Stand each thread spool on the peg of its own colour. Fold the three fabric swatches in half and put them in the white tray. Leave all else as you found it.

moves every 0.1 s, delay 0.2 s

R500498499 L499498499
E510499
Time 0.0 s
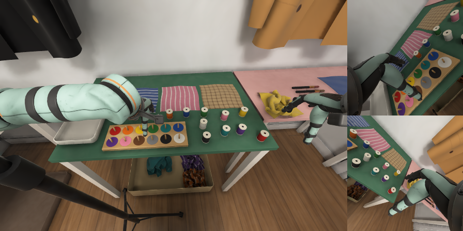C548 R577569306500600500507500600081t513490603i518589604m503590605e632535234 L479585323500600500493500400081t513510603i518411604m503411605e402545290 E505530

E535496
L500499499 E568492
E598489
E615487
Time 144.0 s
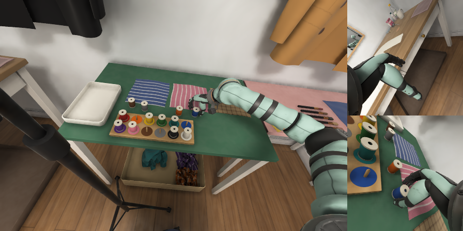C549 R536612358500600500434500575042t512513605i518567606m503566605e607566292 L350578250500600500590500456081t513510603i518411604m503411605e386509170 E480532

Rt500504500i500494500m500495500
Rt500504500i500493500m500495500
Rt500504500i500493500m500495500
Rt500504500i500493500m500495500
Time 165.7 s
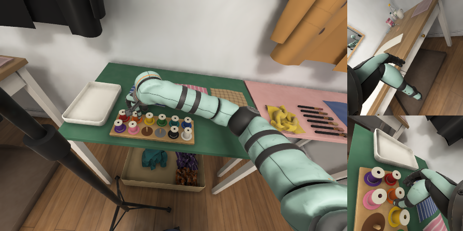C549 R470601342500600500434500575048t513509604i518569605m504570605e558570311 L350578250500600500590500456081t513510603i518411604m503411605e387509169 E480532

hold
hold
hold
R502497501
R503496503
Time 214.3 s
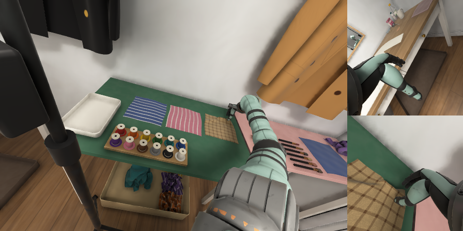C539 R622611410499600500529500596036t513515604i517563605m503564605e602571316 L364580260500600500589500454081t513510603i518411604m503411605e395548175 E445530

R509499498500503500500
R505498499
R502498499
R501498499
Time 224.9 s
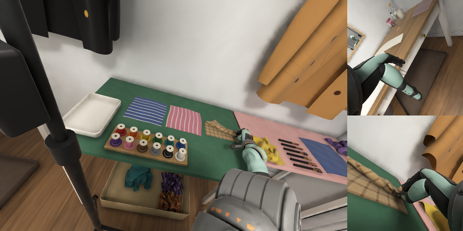C539 R623615379506574567532435569000t513528604i518537604m503536604e601603262 L364581260500600500589500454081t513510603i518411604m503411605e395548175 E445530

R501499499
Rt503526488
Rt502518493i499492495m500501498
Rt501501499i500513502m500513501
Rt500488501i501524502m500525501
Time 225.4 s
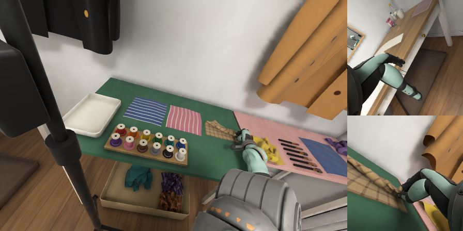C539 R623615379506574567532435569000t512528604i518537604m503536604e601603261 L364581260500600500589500454081t513510603i518411604m503411605e395548175 E445530

Rt501485501i501521501m500523501
Ri501518500m501515500
Rt500494500i500508499m500507500
Ri500503500
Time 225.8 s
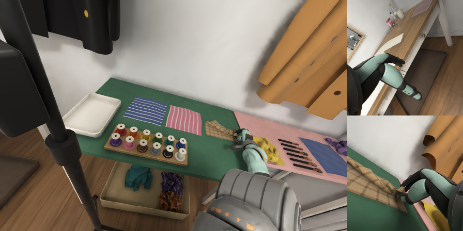C539 R623615379506574567532435569026t513519604i518558605m503559605e601603261 L364581260500600500589500454081t513510603i518411604m503411605e395548175 E445530

hold
hold
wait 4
R500498499499500500500
R500499497493500501500
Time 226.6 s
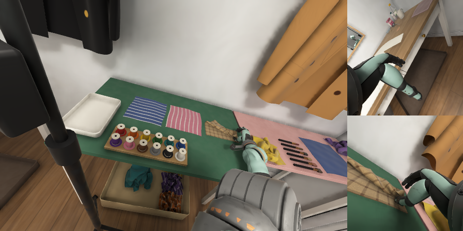C539 R623615379506574567532435569034t513516604i518563605m503563605e601603261 L364581260500600500589500454081t513510603i518411604m503411605e395548175 E445530

R500499494487500501500
R500500491485500501500
R500500489484500501500
R500500487484500501500
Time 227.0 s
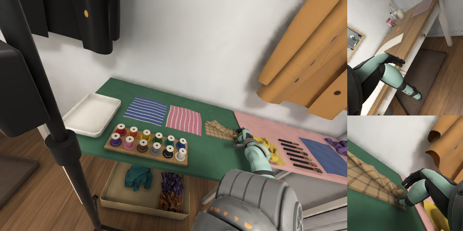C539 R623616376505584554533448579034t513516604i518563605m503563605e605599261 L364581260500600500589500454081t513510603i518411604m503411605e395548175 E445530

R499498485484500501500
R499496484485500502500
R499493485486499502500
R499487488487499501500
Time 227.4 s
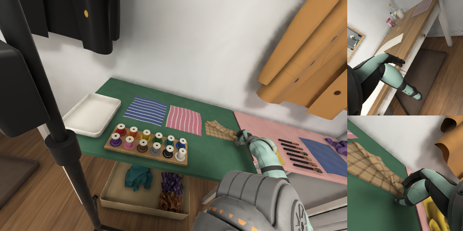C539 R623616370504594535533466588034t513516604i518563605m503563605e610592261 L364581260500600500589500454081t513510603i518411604m503411605e395548175 E445530

R497481492489500501500
R495477499490500501500
R493475505490500501500
R492476512492500501500
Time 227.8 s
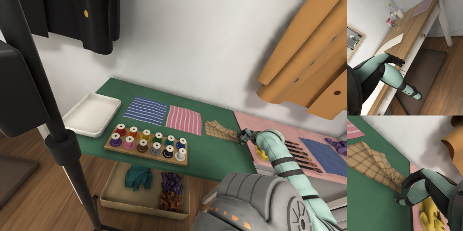C539 R621611366501599517533483593034t513516604i518563605m503563605e617580262 L364581260500600500589500454081t513510603i518411604m503411605e395548175 E445530

R492480516494500501500
R495488511496500500500
R498495503
hold
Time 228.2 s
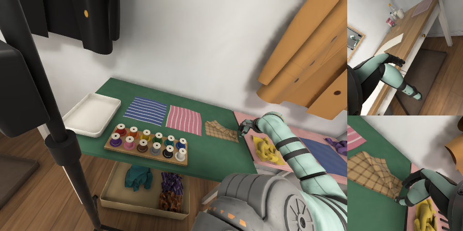C539 R618602371500600505533495594034t513516604i518563605m503563605e621566274 L364581260500600500589500454081t513510603i518411604m503411605e395548175 E445530

hold
hold
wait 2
R501499499
hold
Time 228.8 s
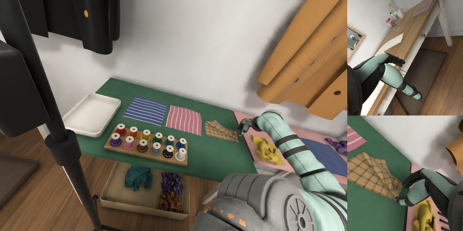C539 R618602371501600505533495594034t513516604i518563605m503563605e621566274 L364581260500600500589500454081t513510603i518411604m503411605e395548175 E445530

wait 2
R500498501
R499498503
R497499505500499500500e498504508
R496499508500498500500
R495499512500498500500
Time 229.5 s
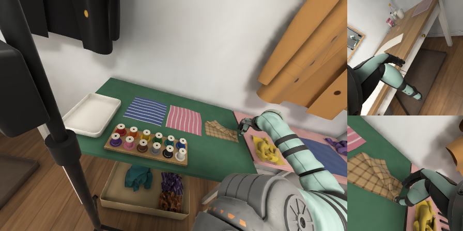C539 R617602372501600505533495594034t513516604i518563605m503563605e621567276 L364581260500600500589500454081t513510603i518411604m503411605e395548175 E445530

R494500515499498500500
R491500518499497500500
R490499521500497500500
R489500525500497500500
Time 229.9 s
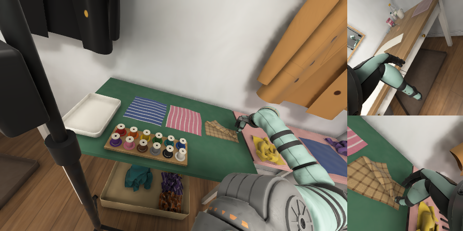C539 R615603379500600503530497595034t513516604i518563605m503563605e620567283 L364581260500600500589500454081t513510603i518411604m503411605e395548175 E445530

R488501528499496500500
R487502530499495500500
R486505531499495500500
R487509528499496500500
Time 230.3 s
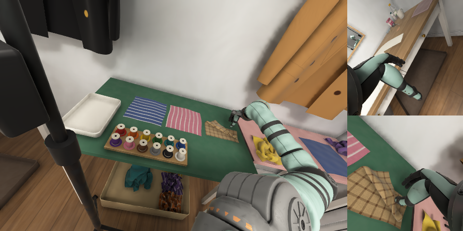C539 R610604391500600502525498597034t513516604i518563605m503563605e616566296 L364581260500600500589500454081t513510603i518411604m503411605e395548175 E445530

R488511525500496500500
R490513521500497500500
R492514516500498499500
R494514511
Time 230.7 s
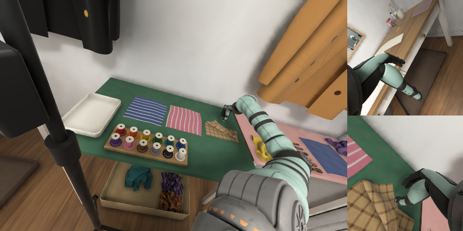C539 R604609403500600500518500598034t513516604i518563605m503563605e609568308 L364581260500600500589500454081t513510603i518411604m503411605e395548175 E445530

R496513507
R498512503
R500509501
R500506499
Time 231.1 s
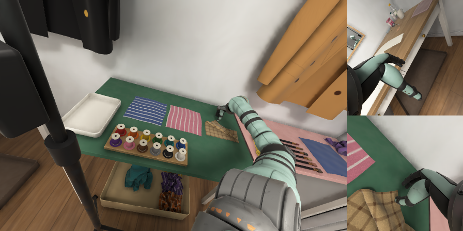C539 R602616408501600500517500599034t513516604i518563605m503563605e605571311 L364580260500600500589500454081t513510603i518411604m503411605e395548175 E445530

R500503499
hold
hold
hold
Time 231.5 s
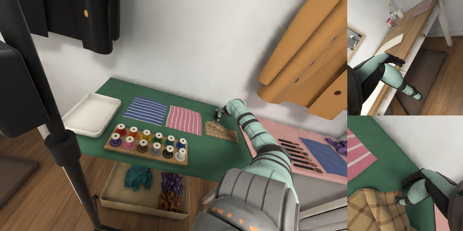C539 R601619408500600500517500599035t513516604i518563605m503563605e604572312 L364580260500600500589500454081t513510603i518411604m503411605e395548175 E445530

R500499499
R500500499
hold
R501501499
Rt500501501
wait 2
Rt500506500i500496500m500496500
hold
Rt500507499i500495500m500496500
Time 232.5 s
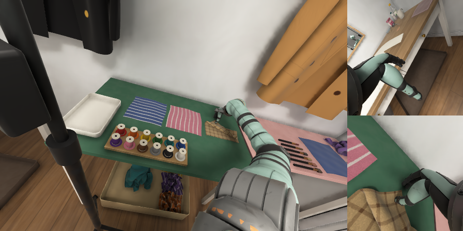C539 R602619409500600500517500599034t513516605i518562605m503563605e604572312 L364581260500600500589500454081t513510603i518411604m503411605e395548175 E445530

R501501499t500502499i500495500m500496500
Ri500496500m500496500
Ri500495500m500496500
Rt500501500i500495500m500496500
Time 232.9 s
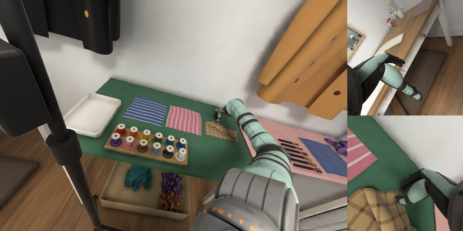C539 R601620409500600500517500599028t513517605i518557605m503558605e604573312 L364581259500600500589500455081t513510603i518411604m503411605e395549174 E445530

Rt500501500i500495500m500496500
Ri500494500m500496500
Ri500493499m500495500
Ri500492499m500495500
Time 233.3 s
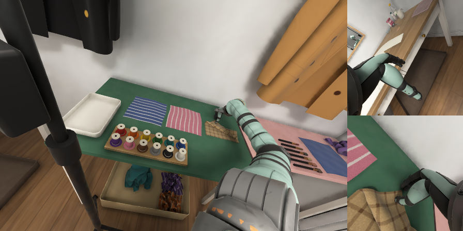C539 R602619409500600500517500599025t513516604i518554606m503553605e604572312 L364581260500600500589500454081t513510603i518411604m503411605e395548175 E445530

Ri500491499m500495500
Rm500495500
Ri500490499m500495500
Ri500489498m500495500
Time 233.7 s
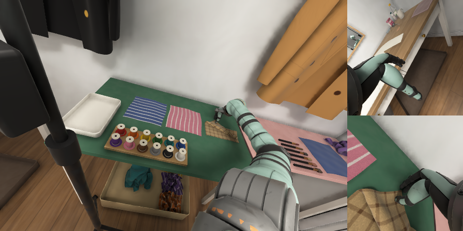C539 R602619409500600501517499599020t513517604i518552607m503547605e604572312 L364581260500600500589500454081t513510603i518411604m503411605e395548175 E445530

Ri500488497m500495500
Ri500489497m500495500
R500501498t500507499i499493497m500499499
Rt501518496i498490495m501496497
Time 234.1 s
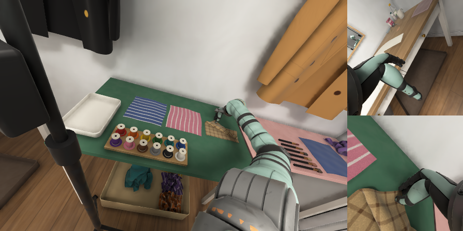C539 R602619409500600500517500599012t513518604i518542606m503542605e604572312 L364581260500600500589500454081t513510603i518411604m503411605e395548175 E445530

Rt503529491i497484492m501492495
R501501499t503530489i498485492m501492496
R501501499m500494497
Rt504523490i498486491m500494498
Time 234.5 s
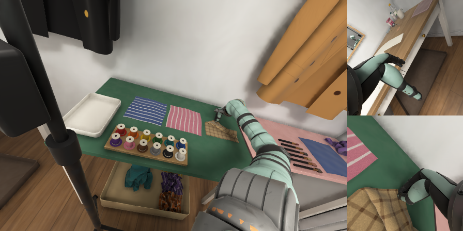C539 R602620409500600500517500599000t512529603i517534603m504535602e604572312 L364580260500600500589500454081t513510603i518411604m503411605e395548175 E445530

Rt504523490m501494498
R501501500
Rt504524490
hold
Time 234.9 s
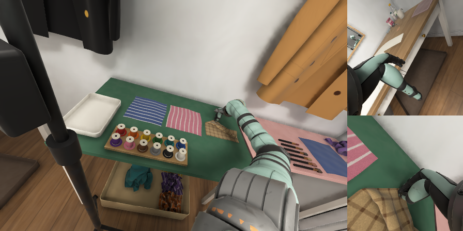C539 R602620409500600500517500599000t511530602i517534602m504534603e604573312 L364581260500600500589500454081t513510603i518411604m503411605e395548175 E445530

Rt505525489
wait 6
R501496499501500500500
R500491498503500499500
R499487497504500498500m501494496
R497483494504500498500
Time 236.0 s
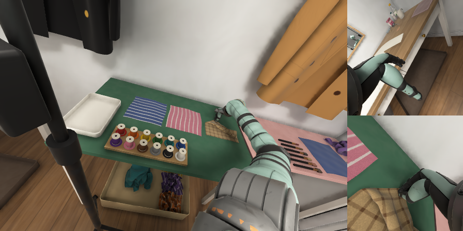C539 R602619409501600500517500599000t511532603i517535603m504534603e605572312 L364581260500600500589500454081t513510603i518411604m503411605e395548176 E445530

R496482491504500498500
R497488494i498488493m500498496
hold
R500498499m500497496
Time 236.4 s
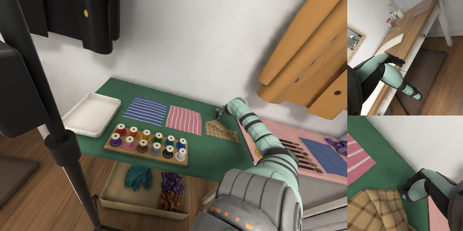C539 R600613406504600506517493598000t511532603i517535603m504535604e608571307 L364580260500600500589500454081t513510603i518411604m503411605e395548175 E445530

Rt505521490i498488493
Rt503513494i499493496m498499499
R500498498500501500500t502509496i500496497m498501500
R500498499500504500500t501500499i501506501m498508502
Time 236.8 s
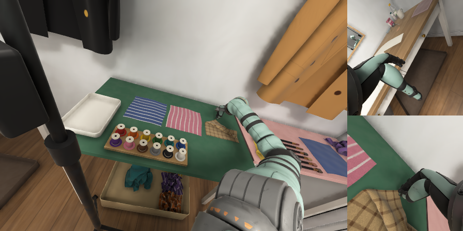C539 R600613406504600506517493598000t512533602i517537603m506537603e608570307 L364580260500600500589500454081t513510603i518411604m503411605e395548175 E445530

R500498499500508501500t500486502i502517503m499518503
R499498498500512501500t500479502i501524503m498528504
R499498498499514501500i500522501m500520501
R499498498499516501500t500489501i499514500m500512500
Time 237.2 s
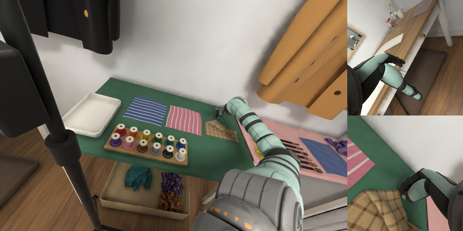C539 R600613406503600506526493596007t512528603i519547605m503549605e608570308 L364580260500600500589500454081t513510603i518411604m503411605e395548175 E445530

R499498498499517501500t500496500i499507499m501503499
R498499498499517501500
R499500497499518501500t501501500i499500500
R499500497499518501500
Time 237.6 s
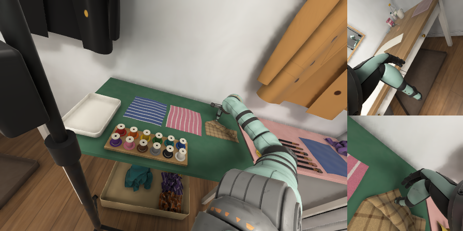C539 R599613405503600504549495587039t512513604i519565606m503565606e606570311 L364580260500600500589500454081t513510603i518411604m503411605e395548175 E445530

R499501498499517501500i499499500m500499500
R499502498499517502500
R499503498499516502500
R499503498500513501500
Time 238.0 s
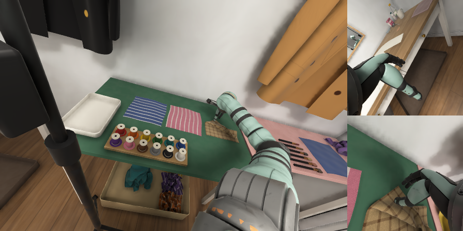C539 R599614405502600501571498571038t512514604i518564606m503565606e602570315 L364580260500600500589500454081t513510603i518411604m503411605e395548175 E445530

R499503498500510500500
R499503498499506500500
R500503499500503500500
R500503499
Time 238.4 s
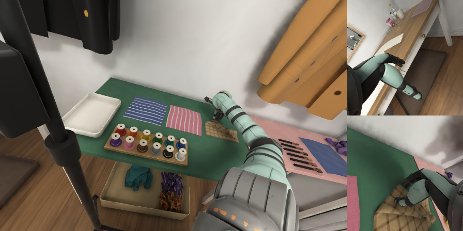C539 R598616404500600500582499557037t512514604i518564606m503564606e599571318 L364580260500600500589500454081t513510603i518411604m503411605e395548175 E445530

hold
hold
hold
hold
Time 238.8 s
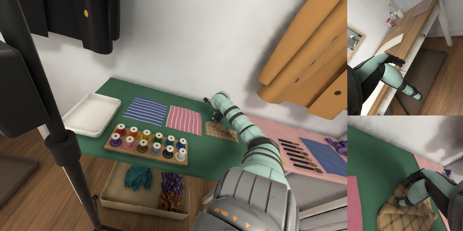C539 R598618404500600500583499555037t512514604i518564606m503564606e599572318 L364580260500600500589500454081t513510603i518411604m503411605e395548175 E445530

hold
hold
R500498498
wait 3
R500499499
R500500499
R500501499
R500501499
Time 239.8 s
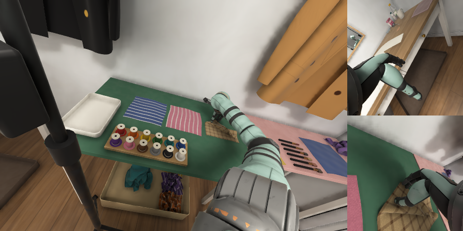C539 R598618404500600500583499555037t512514604i518564606m503564606e599572318 L364580260500600500589500454081t513510603i518411604m503411605e395548175 E445530

hold
hold
R501499498t500504500i500495499m500495499
R501500499t500505500i500494499m500494499
R500501499i500494500
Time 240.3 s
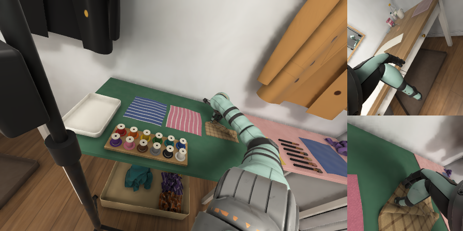C539 R598619404501600501583499555036t512514604i518563605m503563606e599573318 L364580260500600500589500454081t513510603i518411604m503411605e395548175 E445530

R500502498t500505500i500496500m500495500
Ri500496500m500495500
Rt500505500i500495500
Rt500505500i500495500m500495500
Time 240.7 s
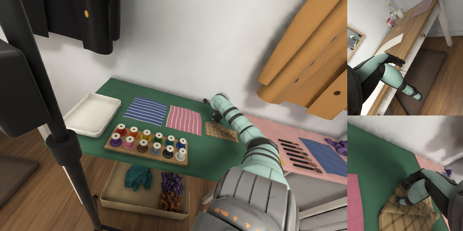C539 R598619405500600501583499555029t512517605i518559605m503558605e599573318 L364581260500600500589500454081t513510603i518411604m503411605e395548175 E445530

Rt500506500i500495500m500495500
R501502499500501500500t500501500i500494500m500495500
Ri500494500m500495500
R501502500i500494500m500495500
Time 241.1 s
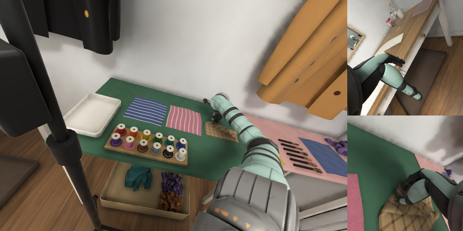C539 R598619405500600501584500555023t512517605i518553606m503553605e599573319 L364581260500600500589500454081t513510603i518411604m503411605e395548175 E445530

Ri500493500m500494500
Ri500492499m500494499
Ri500497499m500493499
R499501498m500493499
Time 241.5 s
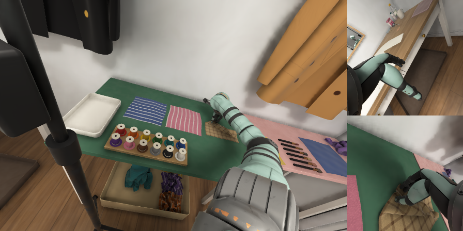C539 R598619405501600501584499555020t512517605i518549607m503549606e598573319 L364581260500600500589500454081t513510603i518411604m503411605e395548175 E445530

Rm500495500
Rm500495500
R500502499t500505500i500495499m500498500
Rt501517496i499488496m501497498
